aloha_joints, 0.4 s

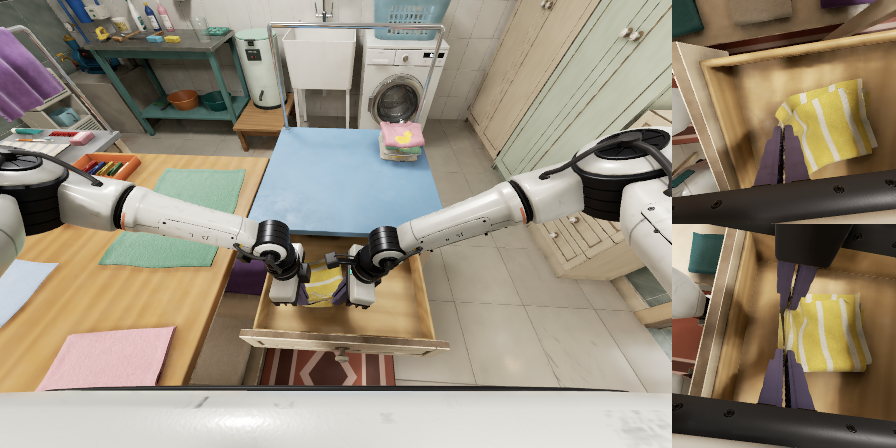R joints 87 20 -127 105 -102 34 1, 354 -3 749, -3 34 -94, 100 -4 -5, 5. L joints 84 27 -121 107 -103 54 171, 354 88 747, -5 -11 -99, 100 -5 -5, 4. Torso joints 377. Base. Head 0 52. Camera 145 0 1339, 61 0 -79, 0 -100 0
[1.465, 0.479, -2.120, 1.871, -1.797, 0.936, 2.985, 0.03, 1.511, 0.349, -2.217, 1.826, -1.784, 0.601, 0.022, 0.04, 0.377, 0.000, 0.000, 0.000, 0.001, 0.909]

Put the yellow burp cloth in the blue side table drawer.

[1.375, 0.484, -2.076, 1.839, -1.849, 0.969, 2.976, 0.00, 1.438, 0.354, -2.196, 1.797, -1.830, 0.612, 0.018, 0.05, 0.378, 0.000, 0.000, 0.000, 0.001, 0.909]
